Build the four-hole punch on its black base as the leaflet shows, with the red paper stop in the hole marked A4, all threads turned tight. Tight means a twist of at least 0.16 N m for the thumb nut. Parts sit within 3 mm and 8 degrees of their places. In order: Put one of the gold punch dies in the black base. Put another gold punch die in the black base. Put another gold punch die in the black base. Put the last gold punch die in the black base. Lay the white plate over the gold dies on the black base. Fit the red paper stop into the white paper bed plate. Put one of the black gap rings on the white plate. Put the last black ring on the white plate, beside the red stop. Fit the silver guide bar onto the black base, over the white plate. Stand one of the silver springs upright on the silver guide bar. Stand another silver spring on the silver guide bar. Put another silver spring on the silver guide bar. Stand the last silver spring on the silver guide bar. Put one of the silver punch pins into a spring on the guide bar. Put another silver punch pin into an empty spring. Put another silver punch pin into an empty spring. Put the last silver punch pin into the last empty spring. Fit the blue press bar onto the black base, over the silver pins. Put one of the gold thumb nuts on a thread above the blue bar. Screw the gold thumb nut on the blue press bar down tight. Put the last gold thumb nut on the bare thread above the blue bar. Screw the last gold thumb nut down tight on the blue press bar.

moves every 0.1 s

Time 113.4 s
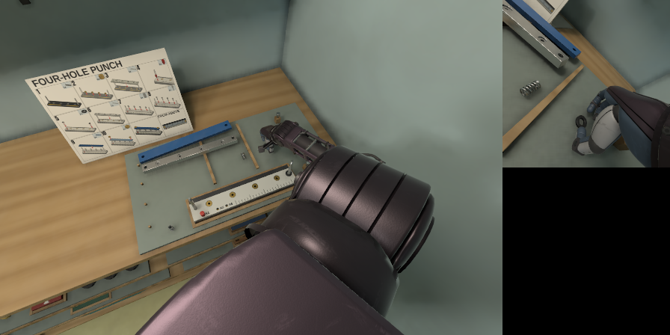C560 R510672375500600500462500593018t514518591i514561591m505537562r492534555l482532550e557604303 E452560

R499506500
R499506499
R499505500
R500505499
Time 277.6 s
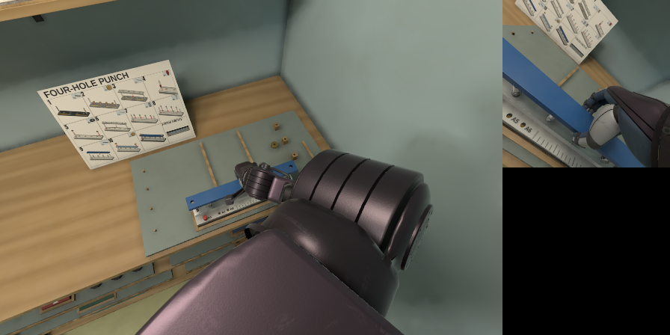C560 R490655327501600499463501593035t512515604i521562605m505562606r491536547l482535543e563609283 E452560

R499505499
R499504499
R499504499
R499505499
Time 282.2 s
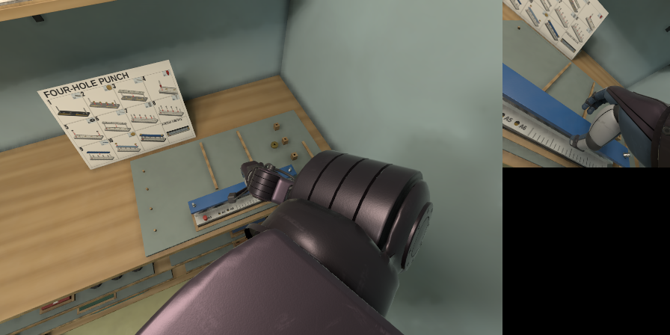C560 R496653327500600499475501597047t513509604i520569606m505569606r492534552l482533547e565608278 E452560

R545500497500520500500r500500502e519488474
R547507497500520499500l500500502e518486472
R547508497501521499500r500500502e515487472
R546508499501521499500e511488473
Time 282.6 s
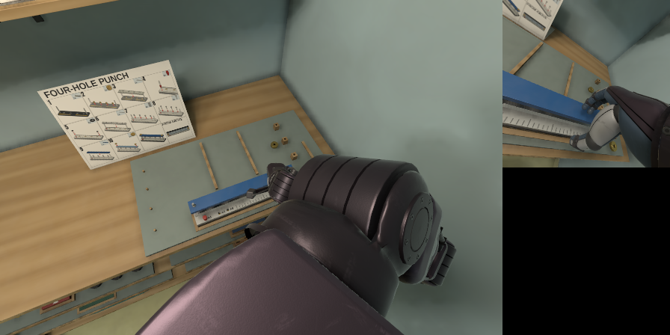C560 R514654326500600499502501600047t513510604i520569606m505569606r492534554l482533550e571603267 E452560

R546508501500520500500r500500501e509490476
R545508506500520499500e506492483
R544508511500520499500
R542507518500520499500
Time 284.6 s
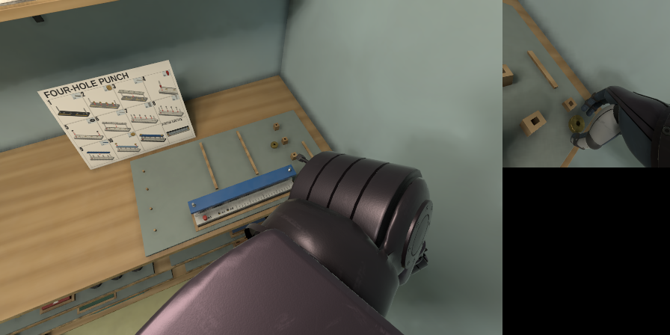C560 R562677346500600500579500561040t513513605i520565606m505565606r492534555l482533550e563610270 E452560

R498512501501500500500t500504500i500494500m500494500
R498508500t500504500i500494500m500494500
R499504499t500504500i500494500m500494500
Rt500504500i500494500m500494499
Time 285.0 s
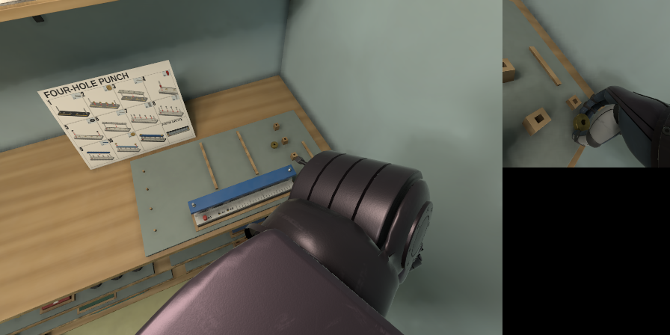C560 R562681346500600500579500561027t513518605i520558606m505558606r492534555l482533550e561611270 E452560

Rt500504500i500494500m500499499
R499500500t499500500i500494500
Rt500503499i500498499m500497499
Rt500509498i499496498m500494498r500500499l501500499
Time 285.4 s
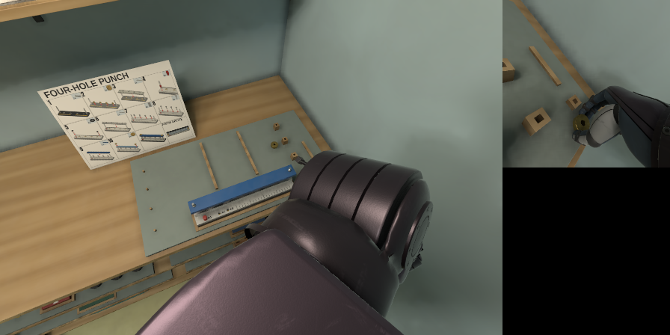C560 R562681346500600500579500561025t513518604i520555606m505556605r492534555l482533550e561611270 E452560

Rt501509498m500495499r500500498l501500498
Rt501510498i499496499
Rt501510498m500495499r500500498l501500498
Ri500495499r500500498l500500498
R499497500r500500498
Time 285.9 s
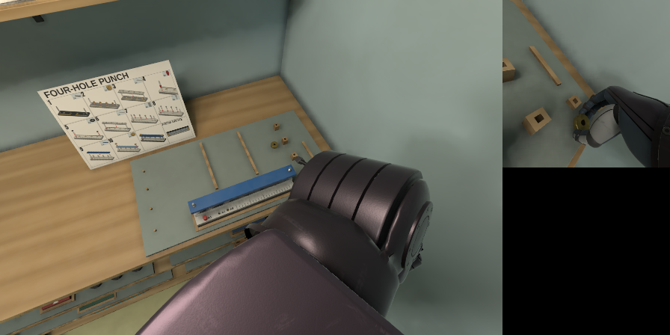C560 R562681346500600500579500561024t513519604i520555605m505556605r492534552l483533547e561611270 E452560

R499491500t501510498r500500498l500500498e503490502
R499482500e503481502
R499474500t501511498r500500498l500501498e502475502
R499471499m500494498r500500498e502475500
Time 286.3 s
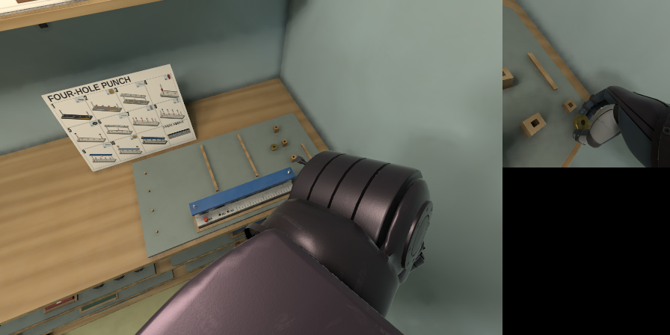C560 R562680346500600500579500561023t513519604i521555605m505556606r492534550l482533545e562611270 E452560

R499472499l500501498e501476500
R499476500t502511498i498494499r500501498e500477501
R498482500t502513497i498494498m499493497e498479503
R498490500t502514497i498493498l500501499e498485503
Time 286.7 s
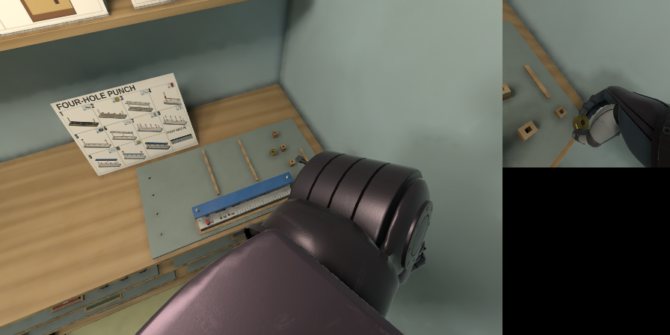C560 R562680346500600500579500561023t514519604i520555606m505555605r492535548l482534543e562611270 E452560

Rt501514497i499493498r500501499e498494502
hold
hold
hold
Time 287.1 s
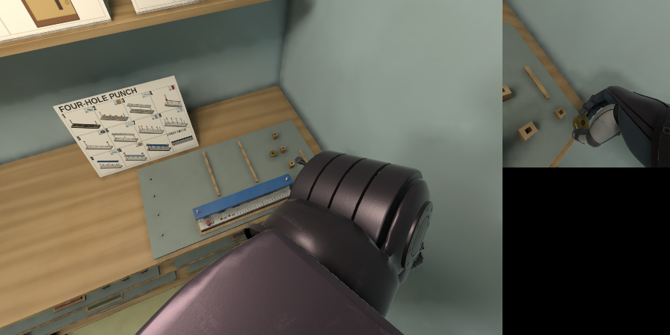C560 R562681346500600500579500561023t514519604i520555605m505555605r492536547l482535543e562611271 E452560

hold
R493495499500494500500
R487491499500488500500
R482489498500484500500
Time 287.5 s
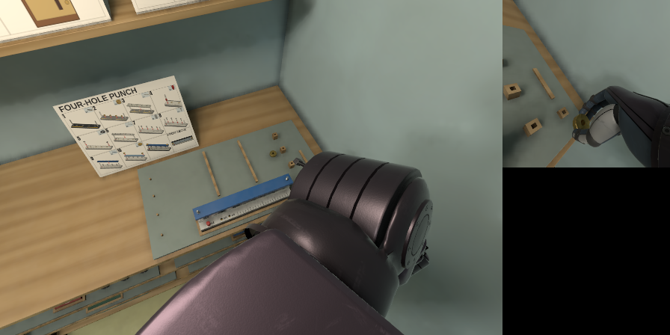C560 R559679346500600500573500569023t514519604i520555605m505555605r492536547l482535543e563610270 E452560

R481489498500482500500
R480488498500481500500t499513497
R481488499500481500500
R481488498500481500500
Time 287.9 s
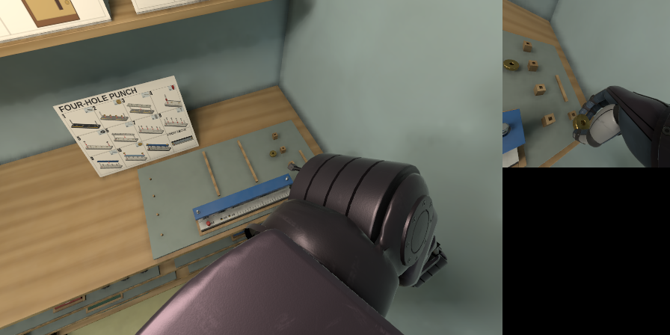C560 R552675345500600500553499585023t513519604i520554605m505555605r492536547l482535543e568606268 E452560

R481488498500481500500
R481488498499481500500e516485507
R480488499499481500500e516484509
R480488499500481501500e515484510
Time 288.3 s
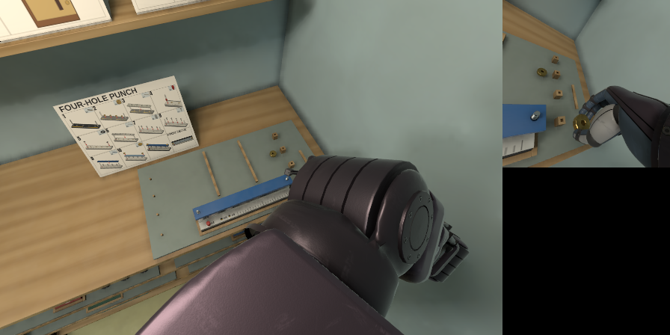C560 R544670344501600500530500595023t512519604i520554605m505555605r492536547l482535543e573601270 E452560

R481489498500481501500
R481488498500481500500
R481488498500481500500
R481488498500481500500
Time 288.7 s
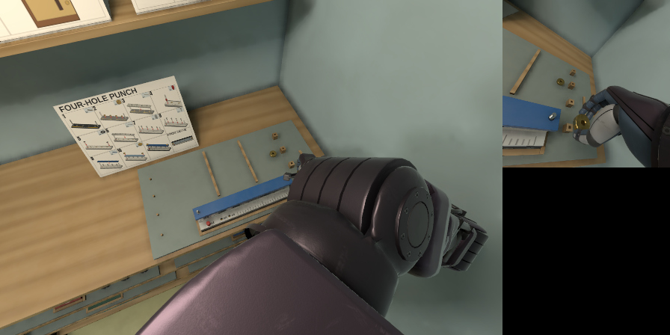C560 R537666344500600500505500600023t512519604i520554605m505555605r492536547l482535543e578596274 E452560

R480489499500481500500
R480490499500481500500
R480491499500482500500
R483497498499486500500
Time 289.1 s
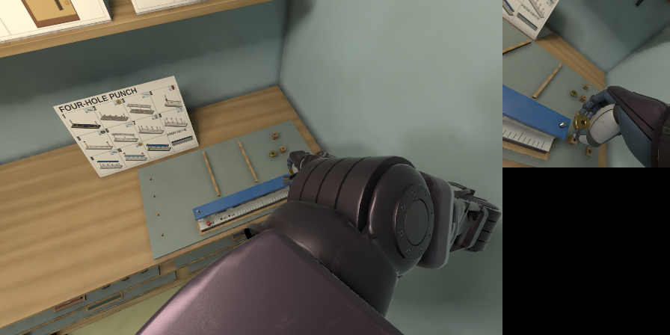C560 R530662343501600500480500598023t512519604i520554605m505555605r492536547l482535543e582590280 E452560

R487502499500491500500
R492505499t502513497
R496506499500498500500
hold
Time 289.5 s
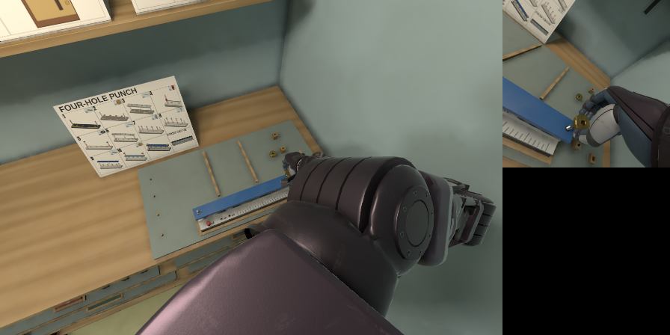C560 R528665343500600500474500597023t513519604i520554605m505555605r492536547l482535543e581590282 E452560

hold
R499500500
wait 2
R498501500
R498503500
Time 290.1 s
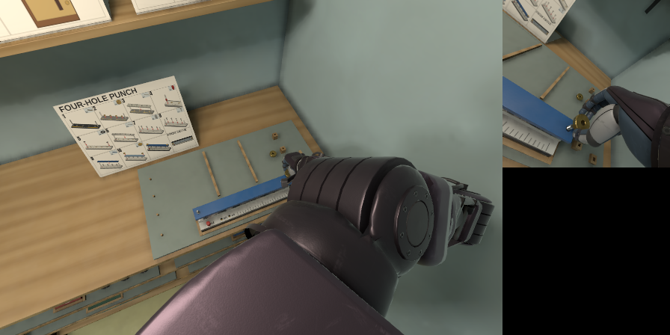C560 R528665343500600500474500596023t513519604i520554605m505555605r492536547l482535543e581591282 E452560

R499505500
R499506500
R499506500
R498506500
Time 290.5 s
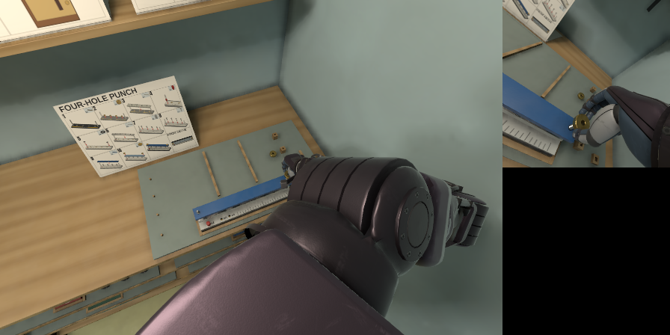C560 R528667343500600500474500596023t513519604i520554605m505555605r492536547l482535543e580592282 E452560

R498506500t500513497
R498506500
R499505500
R499504500
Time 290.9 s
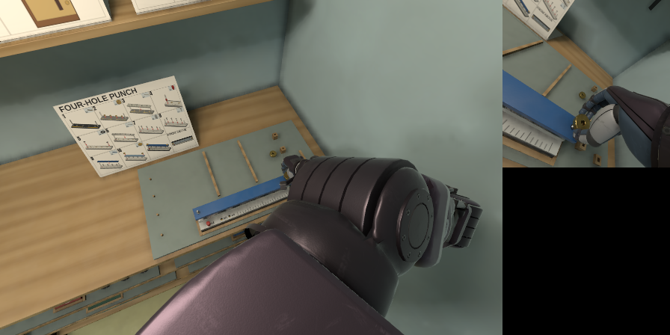C560 R528670343500600500474500596023t513519604i520554605m505555605r492536547l482535543e579594282 E452560

R499504500
R499505500e499501503
R499506500
R499505500
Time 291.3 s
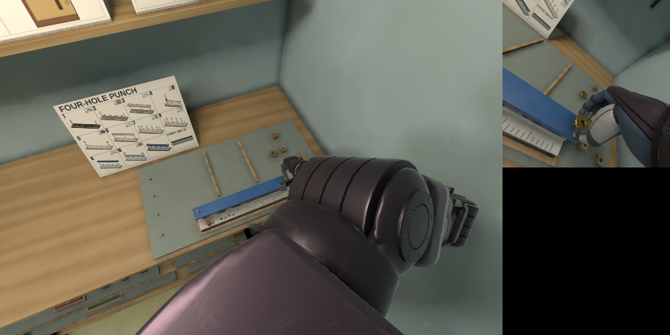C560 R528672343500600500474500596023t513519604i520554605m505555605r492536547l482535543e578594282 E452560

hold
hold
R499500500500503500500
R499500500500518500500
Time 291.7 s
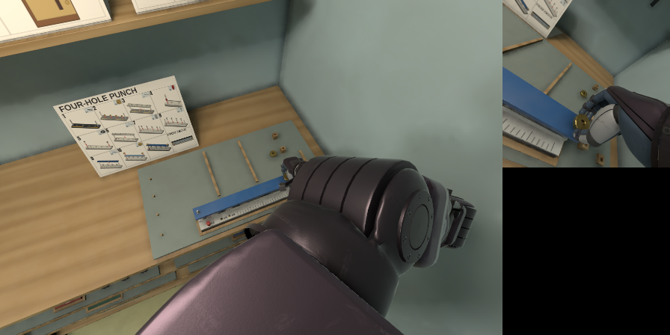C560 R528672343500600500475500597023t513519604i520554605m505555605r492536547l482535543e578595282 E452560

R499500500500535500500
R499500500500545500500e460542469
R499500500500547500500
R499500500500547499500
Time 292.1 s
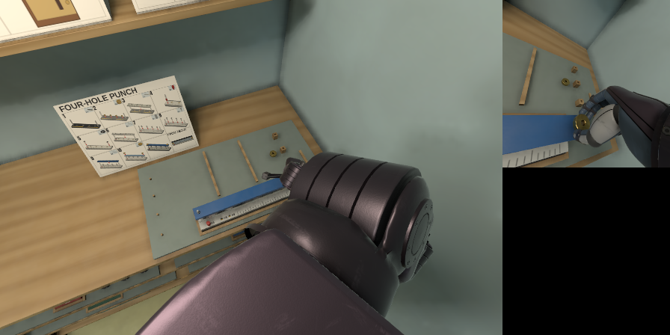C560 R528672343499600500534500594023t512519604i520554605m505555605r492536547l482535543e565609271 E452560

R499500500500545499500
R498500499500530499500
hold
hold
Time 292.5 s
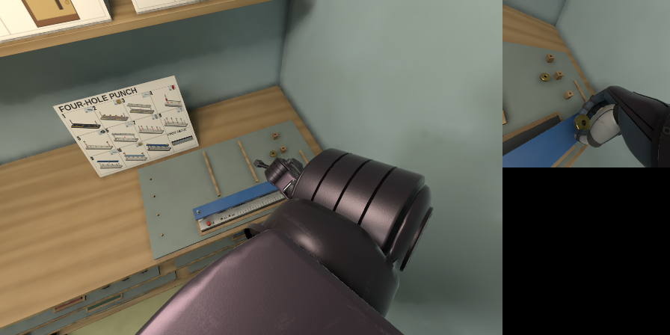C560 R528672343500600500564500577023t511520604i520554605m505556605r492536547l482535543e550617268 E452560

R499500499500500500500
hold
Rt502507499i499497499m500496499
R499499500t499500500i500499500m500499500
Rt500498500i500502500m500502500
R499500499t500496500i500504500m500504500
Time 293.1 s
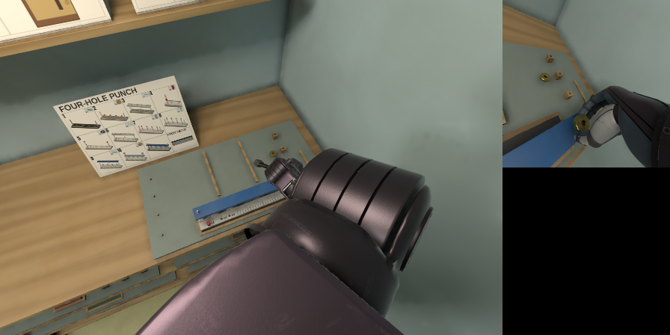C560 R528672343500600500564500577025t511518604i520556606m505557605r492536547l482535543e550617269 E452560

Rt501490500i500513500m500511500r500500501l500500501
Rt501490500i500514500m500513500r500497503l501498503
Rt501494500i500510500m500509500r500498505l500499503
Rt501498500r500499503l501498503
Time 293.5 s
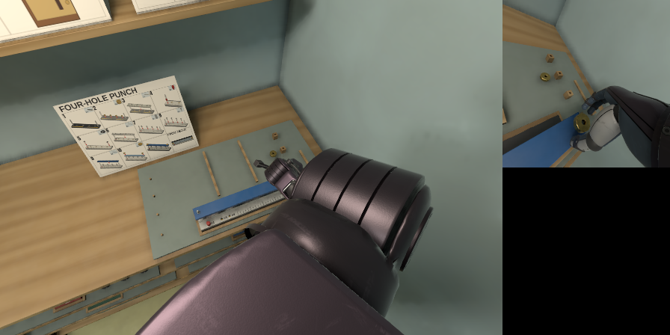C560 R528672343500600500564500577048t512509605i520569606m505569605r492533550l482534545e550617268 E452560

R496500495m501501500r500500502l500499504
R489500488r500500502
R489500485l500500503
R497499489r500500502
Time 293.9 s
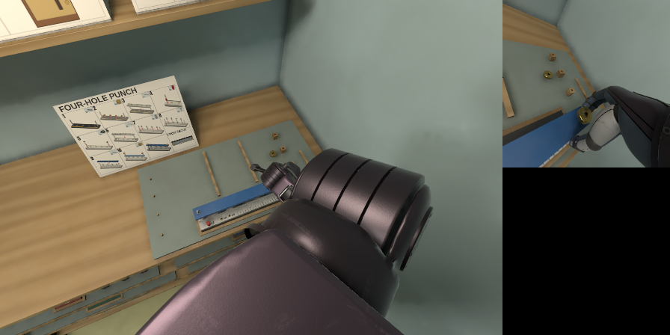C560 R525672340500600500564500577051t512509605i520572606m506572606r492533553l482533549e549618266 E452560

R505500490r500500502
R507500487i499495499m500495499
R503500484i498493499
R496500483i498491500m500499500r500500501
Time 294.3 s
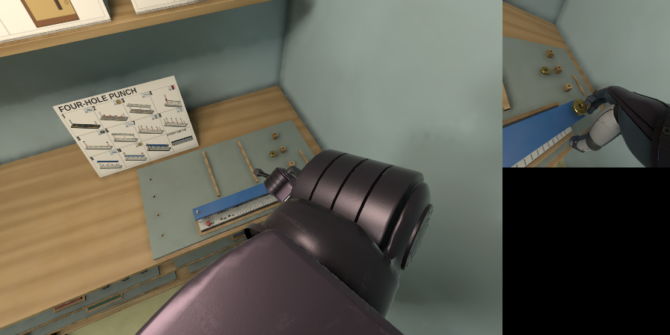C560 R527672335500600500564500577052t512509605i520577605m506569605r492533555l482533550e551617262 E452560

R489500486i498488500
R482500492i500487500
R479500499i501487500
R480500507i502492500
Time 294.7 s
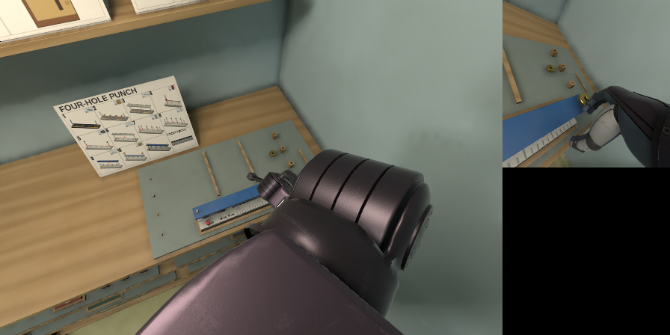C560 R522672333500600500565500576045t512509605i519564605m506569605r492533555l482533550e548618260 E452560

R485500510i502500500e487506507
R487500511i501505500e485506506
R489501514i501506501m502504501e485506508
R492501518m502507501
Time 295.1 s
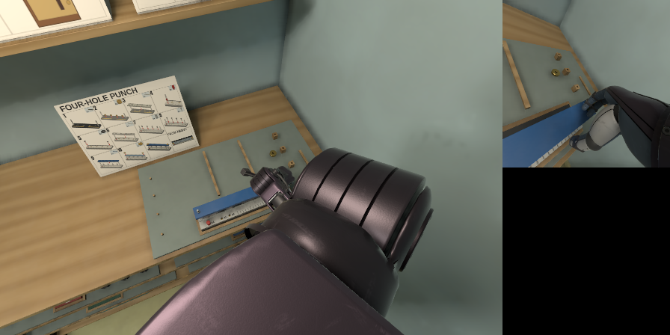C560 R518672337500600500565500576044t512509605i520568605m504562604r492533555l482533550e542620263 E452560

R498502519i500502500m502510501
R506502517m502512502
R513502511m501512502
R517501503m500511502
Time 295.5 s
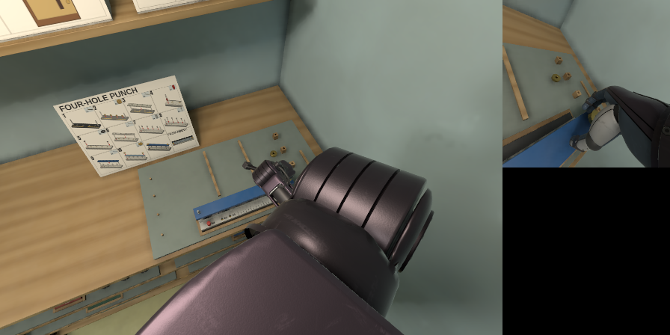C560 R520672341500600500564500577048t512509605i520569605m507570606r492533555l482533550e542620266 E452560

R516500496m499507500
R511499491m499502500
R507499490m499499499
R508500492m499495499
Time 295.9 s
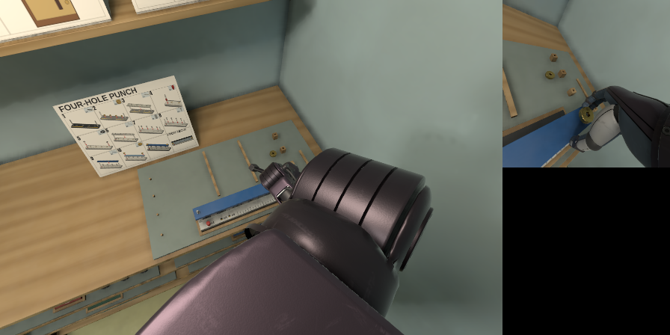C560 R524672340500600500564500577053t512509605i521572605m506577606r492533555l482533550e545619264 E452560

R509501491m499493499
R509500487m499493500
R503500483i497494500m500496500
R496500482i497491500
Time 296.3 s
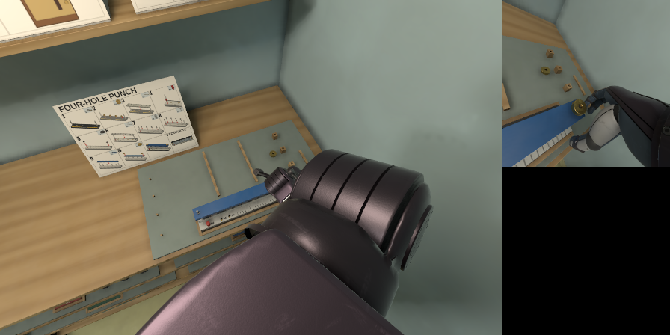C560 R527673335500600500564500577052t512509605i520576605m505570605r492533555l482533550e547618259 E452560

R488500486i498489501e497500493
R482500492i500488501
R480500499i501488500
R480500506i503492500
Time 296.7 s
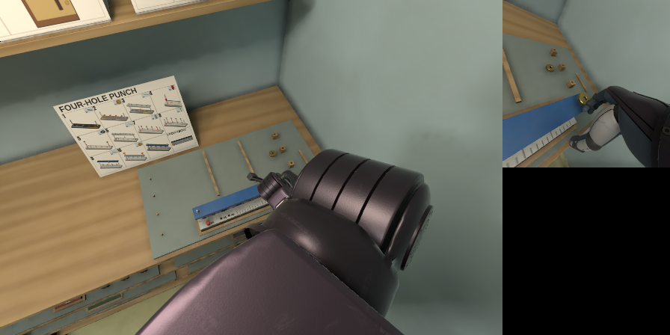C560 R523673333500600500565500576046t512509605i517566605m505569605r492533555l482533550e545618258 E452560

R484500511i503499500
R487500511i502504500
R489501514i501506500m501504501
R492502517m502507502
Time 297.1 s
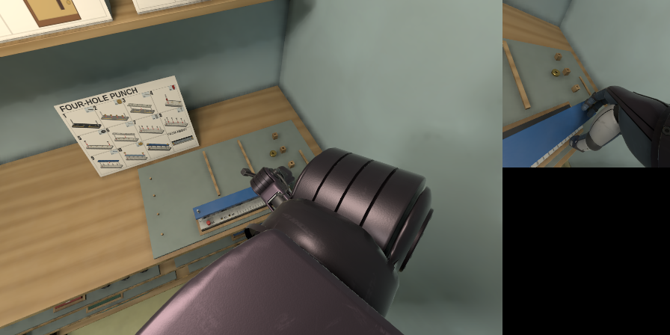C560 R519672336500600500565500576043t512509605i520567605m504563604r492533555l482533550e541620262 E452560

R498502518m502510502
R506502517m502512502
R513502511m502513502
R517501504m501513502
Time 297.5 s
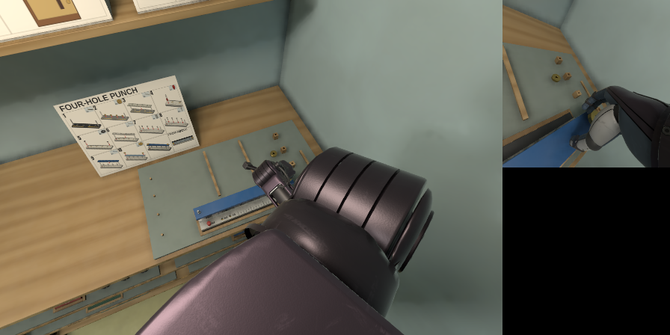C560 R521673342500600500564500577049t513509605i520569605m507572606r492533555l482533550e542621265 E452560

R515500496
R511499491m499502500
R508500490m498496499e510496493
R508500492m498493499
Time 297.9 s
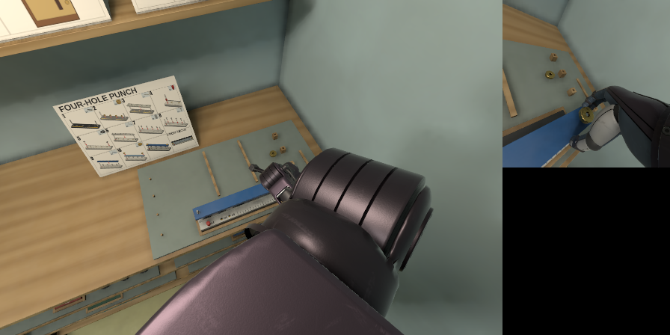C560 R525673339500600500564500577053t512509605i522572605m506576606r492533555l482533550e545619263 E452560

R509501491i498498500m499492499
R508500487i498496500m499492499
R503500483i497494500
R496500482m500499500
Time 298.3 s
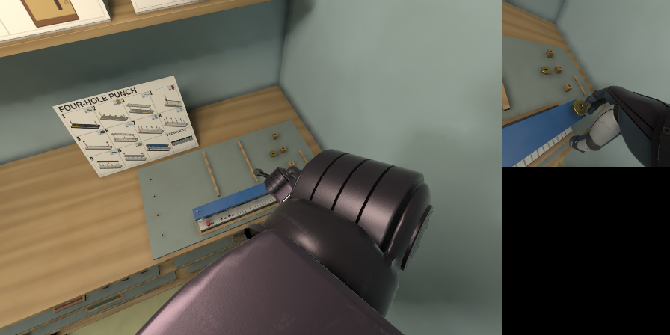C560 R527673335500600500564500577051t512509605i520576605m505568605r492533555l482533550e547618260 E452560

R488501486i498490500m500501501
R482501491i500488500
R480500499i500488500m500501500
R480500506i502491500
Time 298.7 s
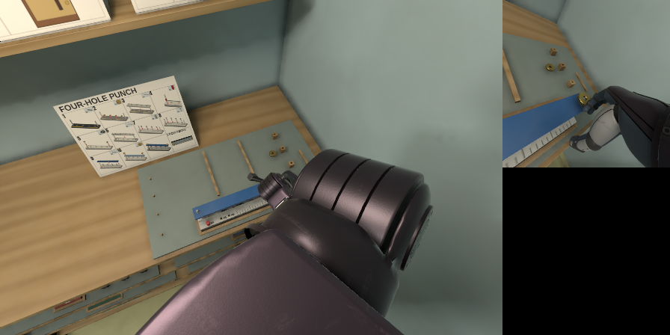C560 R522673333500600500565500576046t512509605i517565605m505569605r492533555l482533550e544619258 E452560

R483500511
R487500511i502502500
R489501514i502506500
R492501517m503507501
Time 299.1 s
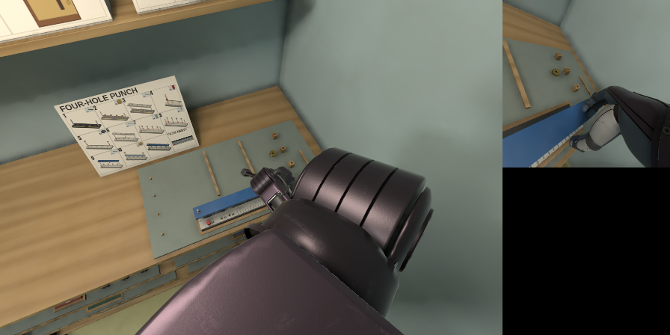C560 R518673337500600500565500576043t512509605i519566605m504562604r492533555l482533550e541620262 E452560

R498502519i501504500m502510502e501501517
R506502517i500502500m503512502
R513502511
R517501504m501511502
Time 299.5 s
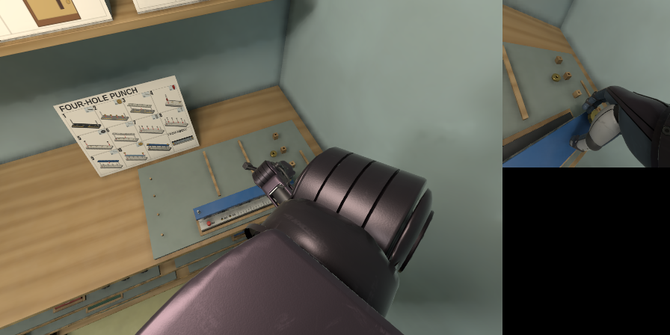C560 R521673342500600500564500577049t513509605i520569605m508571605r492533555l482533550e542620266 E452560

R515500496
R510499490m499503500
R505500490m498499500
Rm498496499
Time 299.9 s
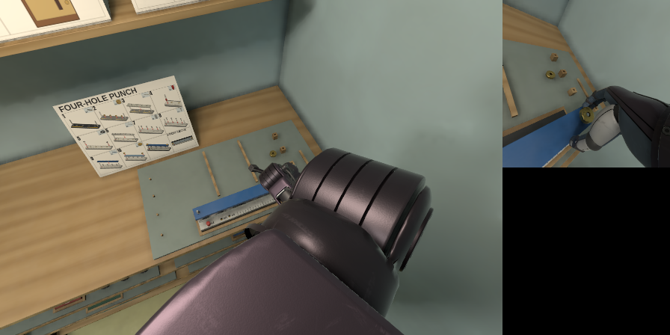C560 R524673340500600500564500577054t513509605i521572605m507578606r492533555l482533550e545619263 E452560

Rm498493499
Ri499496500m498492499
Ri499495501m498491500
Rm499490500
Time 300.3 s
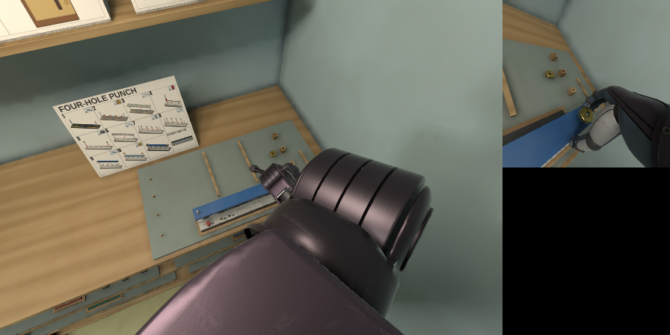C560 R524673339500600500564500577053t512509605i521573605m505575606r492533555l482533550e545619263 E452560

Ri498494500m499490499
Ri498493500m500489499
Ri498493500m500489498
Ri499492500m500488498
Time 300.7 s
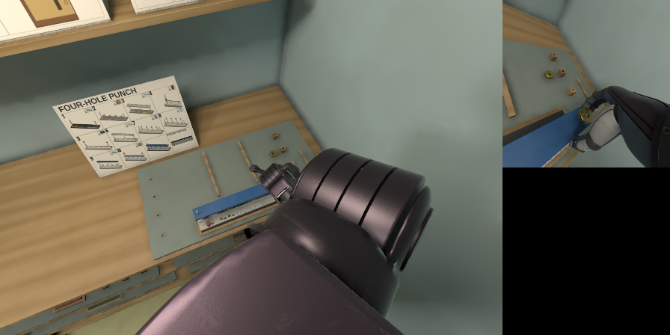C560 R525673339500600500564500577052t512509605i520572606m505574606r492533555l482533550e545619263 E452560

R499500495m500488498
R503500493i499492499m500488498
R506500489m500487498
R506500485i498491499m500489497
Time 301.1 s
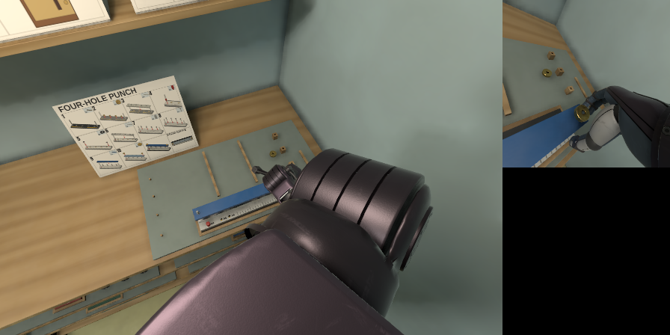C560 R527673337500600500564500577048t512509605i520574605m505565605r492533555l482533550e546619261 E452560

R502500482i498489499m500492498
R495500482m500501500
R488500485i500487500m500507502
R483500491i500489500m500508502
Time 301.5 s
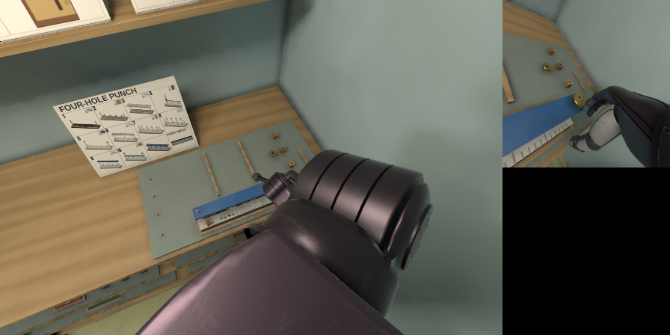C560 R526673333500600500564500576043t512509605i518566605m505563604r492533555l482533550e546618257 E452560

R481500498i501496500m500506501
R484501505i501505500
R486501509i502508500e493504511
R488500510
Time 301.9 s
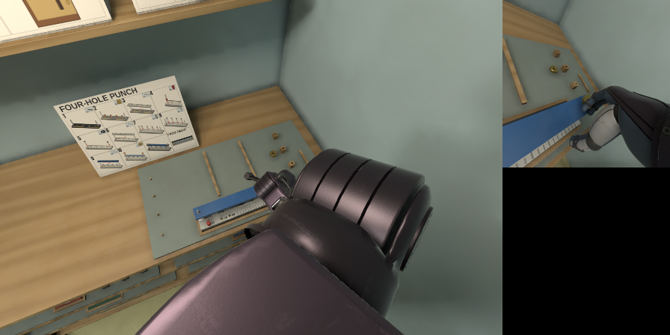C560 R520673334500600500565500576045t513509605i520567605m503566604r492533555l482533550e543619259 E452560

R488500512i501504501
R491501516m502505501
R496501518i500501500m502508502
R505502517m502510502
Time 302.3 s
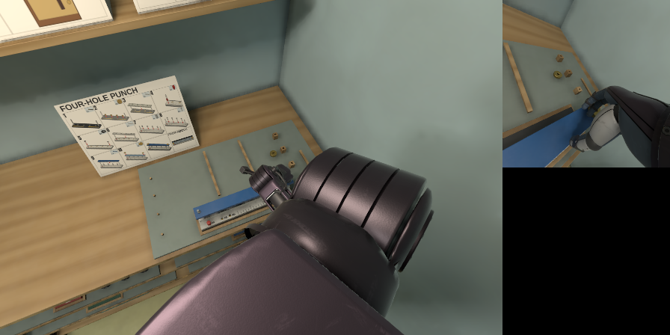C560 R518673338500600500564500576045t513509605i520570606m505563604r492533555l482533550e541621264 E452560

R512502513m502511502
R517502506m501512502
R518501498m500513502
R515500491m499508500
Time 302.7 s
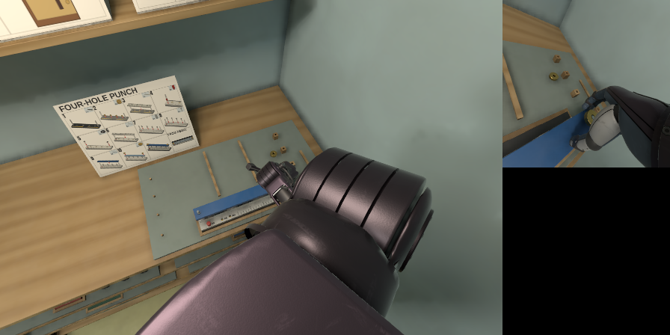C560 R523673340500600500564500577052t513509605i520570605m508577606r492533555l482533550e543620264 E452560

R512500491
R511500501m498498500
R512501509500492499500m498496500
R509500509500472500500i498497500m498494500e541483510
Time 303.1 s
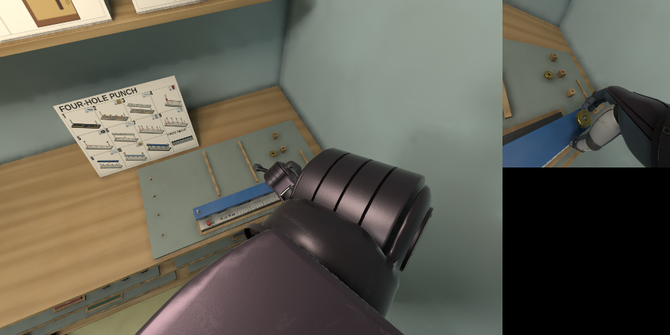C560 R527674341500600500562500579052t512509605i520570605m506576606r492533555l482533550e547619264 E452560

R504500504500453500500i499499500m499494499e561470512
R501499500500443500500e569458520
R499499499500442500500
R498499499500441501500
